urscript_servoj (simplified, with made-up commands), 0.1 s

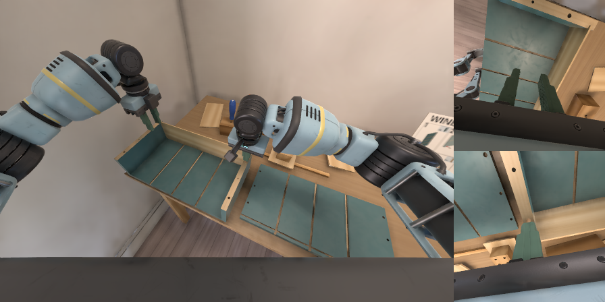R joints 98 21 -77 99 65 -100 98, 507 -69 144, 17 -6 -98, 42 91 1, 0. L joints 105 35 -66 76 76 -105 -73, 600 259 219, 1 0 -100, 94 -35 1, 30. Torso joints 422. Base. Head 0 50. Camera 180 0 566, 64 0 -76, 0 -100 0
right: servoj([1.7170, 0.3641, -1.3512, 1.7264, 1.1394, -1.7379, 1.7145])
right: rq_move(255)
left: servoj([1.8240, 0.6027, -1.1560, 1.3216, 1.3343, -1.8263, -1.2752])
left: rq_move(185)
set_torso([0.422])
set_base([0.000, 0.000, 0.0000])
set_head([0.0008, 0.8724])

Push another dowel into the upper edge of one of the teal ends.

right: servoj([1.6804, 0.3629, -1.3772, 1.7030, 1.1087, -1.7028, 1.7033])
left: servoj([1.8287, 0.5960, -1.1570, 1.3065, 1.3327, -1.8264, -1.2831])
set_torso([0.421])
set_base([0.000, 0.000, 0.0002])
